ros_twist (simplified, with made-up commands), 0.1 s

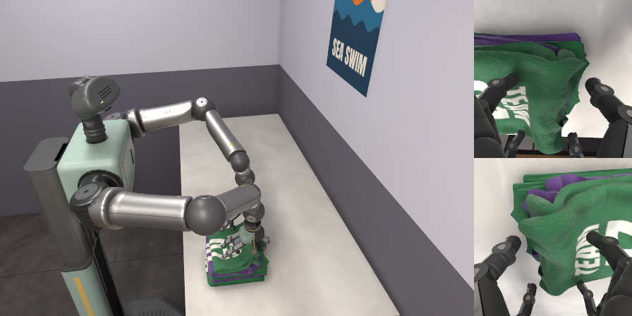R 542 -142 943, 0 17 -98, -100 1 0, 79, tips 0 -49 145, 23 103 129, 0 48 146, -23 102 129. L 546 -12 943, 0 -6 -100, 100 -2 0, 79, tips 0 49 145, 23 -102 130, 0 -48 147, -23 -102 129. Base. Camera 365 -1031 1939, 12 83 -54, 99 -15 -1

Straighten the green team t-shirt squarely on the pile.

right_twist: {linear: {x: 0.004, y: 0.001, z: 0.000}, angular: {x: 0.00, y: 0.00, z: 0.00}}
right_gripper: {position: 0.080}
right_thumb: {thumb_x: 0.000, thumb_y: 0.000, thumb_z: 0.000}
right_index: {index_x: 0.000, index_y: 0.000, index_z: 0.000}
right_middle: {middle_x: 0.000, middle_y: 0.000, middle_z: 0.000}
right_ring: {ring_x: 0.000, ring_y: 0.000, ring_z: 0.000}
left_twist: {linear: {x: 0.006, y: 0.001, z: 0.001}, angular: {x: 0.00, y: 0.00, z: 0.00}}
left_gripper: {position: 0.080}
left_thumb: {thumb_x: 0.000, thumb_y: 0.000, thumb_z: 0.000}
left_index: {index_x: 0.000, index_y: 0.000, index_z: 0.000}
left_middle: {middle_x: 0.000, middle_y: 0.000, middle_z: 0.000}
left_ring: {ring_x: 0.000, ring_y: 0.000, ring_z: 0.000}
cmd_vel: {linear: {x: 0.000, y: 0.000}, angular: {z: 0.00}}
